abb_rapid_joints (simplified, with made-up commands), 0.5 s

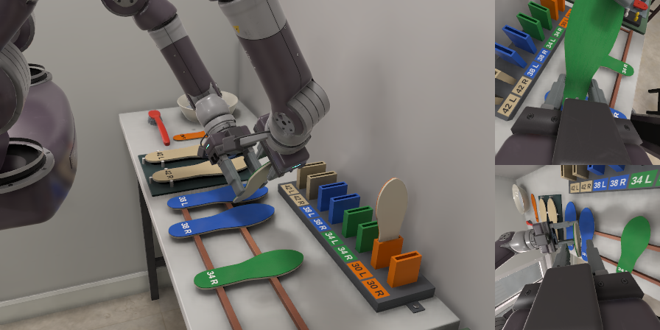R joints 4 29 42 81 67 48 -69, 476 -62 197, 9 68 -73, 20 -73 -65, 34. L joints 1 29 83 42 82 49 -146, 472 27 106, 21 -74 -64, -97 -26 -1, 46. Torso joints 806. Base. Camera 169 -790 598, 30 84 -46, 94 -34 0
T_ROB_R: MoveAbsJ [3.5,29.2,42.3,81.0,66.6,47.9,-69.1], v10, fine, tool0;
T_ROB_R: g_MoveTo 33.8;
T_ROB_L: MoveAbsJ [0.5,29.5,82.5,41.7,82.1,48.8,-145.8], v10, fine, tool0;
T_ROB_L: g_MoveTo 45.6;
Set_torso [806.0];
Set_base [0.0,0.0,0.0];

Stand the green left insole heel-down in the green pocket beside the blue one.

T_ROB_R: MoveAbsJ [1.7,30.9,43.2,79.5,69.1,46.6,-70.3], v40, fine, tool0;
T_ROB_L: MoveAbsJ [0.6,29.5,82.5,41.7,82.1,48.8,-145.9], v10, fine, tool0;
T_ROB_L: g_MoveTo 40.7;
Set_base [0.2,0.2,0.0];
